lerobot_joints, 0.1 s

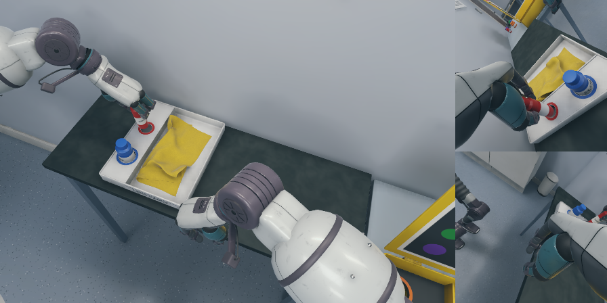R joints 121 60 -76 134 103 -75 -21, 498 -135 94, 1 -20 -98, -6 98 -20, 21, tips 21 37 153, 30 79 155, 6 79 155. L joints 123 63 -79 111 104 -59 -47, 723 206 123, 31 1 -95, -6 100 0, 18, tips 22 -36 153, 30 -80 155, 6 -69 153. Torso joints 275. Base. Camera 314 -240 777, 51 20 -84, 43 -90 4
{"right_j1.pos": 121.0, "right_j2.pos": 60.4, "right_j3.pos": -75.8, "right_j4.pos": 133.9, "right_j5.pos": 103.5, "right_j6.pos": -75.0, "right_j7.pos": -20.7, "right_grip.pos": 18, "right_thumb_x.pos": 21.4, "right_thumb_y.pos": 37.3, "right_thumb_z.pos": 153.3, "right_index_x.pos": 29.9, "right_index_y.pos": 78.9, "right_index_z.pos": 154.5, "right_middle_x.pos": 6.0, "right_middle_y.pos": 79.1, "right_middle_z.pos": 154.7, "left_j1.pos": 123.5, "left_j2.pos": 62.8, "left_j3.pos": -79.1, "left_j4.pos": 110.8, "left_j5.pos": 104.4, "left_j6.pos": -59.3, "left_j7.pos": -47.4, "left_grip.pos": 15, "left_thumb_x.pos": 21.7, "left_thumb_y.pos": -36.2, "left_thumb_z.pos": 153.0, "left_index_x.pos": 29.5, "left_index_y.pos": -79.8, "left_index_z.pos": 154.9, "left_middle_x.pos": 5.6, "left_middle_y.pos": -68.7, "left_middle_z.pos": 153.2, "t1.pos": 275.2, "forward.pos": 0.0, "left.pos": 0.0, "turn_left.pos": 0.0}

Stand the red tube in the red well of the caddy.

{"right_j1.pos": 121.0, "right_j2.pos": 60.4, "right_j3.pos": -75.8, "right_j4.pos": 133.9, "right_j5.pos": 103.5, "right_j6.pos": -75.0, "right_j7.pos": -20.8, "right_grip.pos": 18, "right_thumb_x.pos": 21.1, "right_thumb_y.pos": 36.7, "right_thumb_z.pos": 152.7, "right_index_x.pos": 30.0, "right_index_y.pos": 79.5, "right_index_z.pos": 154.2, "right_middle_x.pos": 6.0, "right_middle_y.pos": 79.5, "right_middle_z.pos": 155.0, "left_j1.pos": 123.5, "left_j2.pos": 62.2, "left_j3.pos": -79.2, "left_j4.pos": 109.9, "left_j5.pos": 105.0, "left_j6.pos": -60.1, "left_j7.pos": -47.4, "left_grip.pos": 3, "left_thumb_x.pos": 25.0, "left_thumb_y.pos": -53.3, "left_thumb_z.pos": 148.1, "left_index_x.pos": 29.0, "left_index_y.pos": -64.9, "left_index_z.pos": 150.1, "left_middle_x.pos": 5.9, "left_middle_y.pos": -65.7, "left_middle_z.pos": 151.8, "t1.pos": 275.2, "forward.pos": 0.0, "left.pos": 0.1, "turn_left.pos": 0.0}
